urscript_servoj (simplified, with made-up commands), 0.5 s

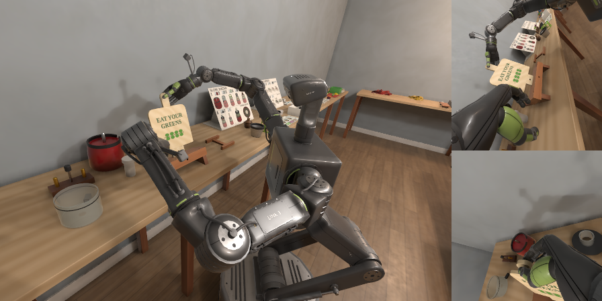R joints -33 128 53 90 115 -43 104, 586 -222 314, 40 84 -35, 75 -52 -40, 5, tips 17 35 124, 19 54 124, 5 56 124, -12 57 121, -27 53 108. L joints 93 43 -65 84 121 -75 -56, 512 115 173, 23 -25 -94, 13 96 -23, 50, tips 15 -14 124, 23 -79 126, 6 -79 125, -10 -40 66, -21 -39 60. Torso joints 224. Base. Camera 297 710 548, -1 -89 -45, -100 -4 8
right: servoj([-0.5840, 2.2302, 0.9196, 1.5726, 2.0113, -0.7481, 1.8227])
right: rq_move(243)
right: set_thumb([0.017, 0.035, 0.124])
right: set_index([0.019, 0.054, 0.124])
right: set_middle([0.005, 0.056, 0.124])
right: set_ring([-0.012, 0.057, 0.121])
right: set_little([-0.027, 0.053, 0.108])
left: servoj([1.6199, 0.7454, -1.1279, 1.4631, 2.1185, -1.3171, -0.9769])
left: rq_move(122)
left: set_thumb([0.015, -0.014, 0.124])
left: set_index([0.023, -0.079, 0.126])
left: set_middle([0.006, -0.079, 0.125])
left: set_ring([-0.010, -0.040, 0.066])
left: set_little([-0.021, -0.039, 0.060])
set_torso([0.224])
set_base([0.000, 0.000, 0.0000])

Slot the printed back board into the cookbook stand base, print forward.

right: servoj([-0.5893, 2.2298, 0.9161, 1.5771, 2.0137, -0.7509, 1.8225])
right: rq_move(255)
right: set_thumb([0.020, 0.065, 0.110])
right: set_index([0.019, 0.040, 0.118])
right: set_middle([0.004, 0.049, 0.121])
right: set_ring([-0.012, 0.054, 0.120])
left: servoj([1.6201, 0.7448, -1.1279, 1.4621, 2.1185, -1.3175, -0.9770])
left: rq_move(121)
left: set_ring([-0.010, -0.040, 0.065])
set_base([0.000, 0.000, -0.0001])
